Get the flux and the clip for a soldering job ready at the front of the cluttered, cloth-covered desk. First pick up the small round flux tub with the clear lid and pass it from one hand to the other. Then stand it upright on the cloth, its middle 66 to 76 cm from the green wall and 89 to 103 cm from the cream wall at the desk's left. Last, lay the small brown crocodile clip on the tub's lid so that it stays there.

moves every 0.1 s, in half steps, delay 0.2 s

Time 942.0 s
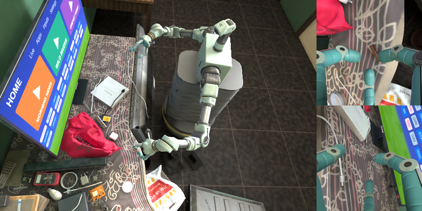C559 R482759512435526429428451549064t500449647i516510647m456525647e563780597 L494783339437577509550532581031t500524633i520488633m480489633e590771354

L494526503
L499520502
L502510501
hold
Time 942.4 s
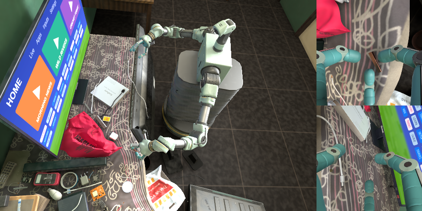C559 R482759512435526429428451548064t500449647i516510647m456525647e563780597 L492788339437577509550532581031t500524633i520488633m480489633e588773355

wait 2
L504498502t500495500i496503500m504502500
L504500502
L502502501t500495500i496502500m504502500
L501502503t500496500i495502500m504502500
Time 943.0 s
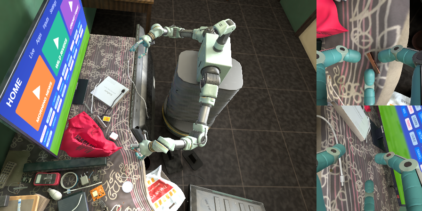C559 R482759512435526429428451549064t500449647i516510647m456525647e563780597 L492789339437577509550532581030t500523633i520489633m480489633e589774356

L501502503t500497500i495502500m504503500
L501504503t500497500i495503500m504503500
Lt500496500i495503500m504503500
L502504501t500496500i495503500m503503500
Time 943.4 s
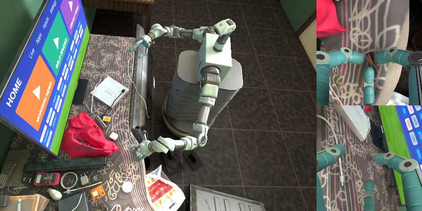C559 R482759512435526429428451549064t500449647i516510647m456525647e563780597 L492790339436577509549532581018t500517633i514492633m486491632e589775356

Lt500496500i495503500m503503501
Lt500496500i495503500m503504501
Lt500495500i495503500m503504501
Lt500495500m503504500
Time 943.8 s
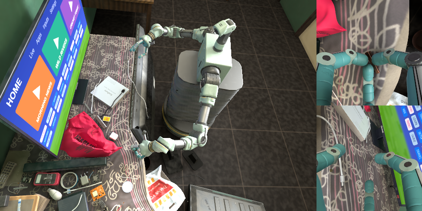C559 R482759512435526429428451548064t500449647i516510647m456525647e563780597 L492790339437577508550532581007t500513633i509495633m491492632e589775356

Lt500501499m504505499
L501498503t500498498i496502497m502504497
L501488503500498500500t500497497i494503495m504505495
L502472501
